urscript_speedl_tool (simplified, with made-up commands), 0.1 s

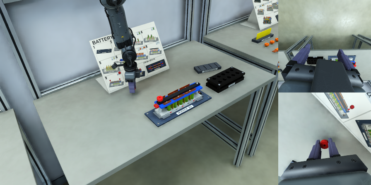R -89 713 1007, 0 100 1, 12 0 99, 27. L 498 418 695, 0 100 0, -94 0 -35, 94. Base. Camera 747, -5 59 80, 100 8 0

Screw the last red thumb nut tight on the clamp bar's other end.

right: speedl(in_tool([-0.141, -0.017, -0.094, 0.04, -0.05, -0.42]), a=5)
right: rq_move(254)
left: speedl(in_tool([0.000, 0.000, 0.000, 0.00, 0.00, 0.00]), a=5)
left: rq_move(0)
set_base([0.000, 0.000, 0.00])
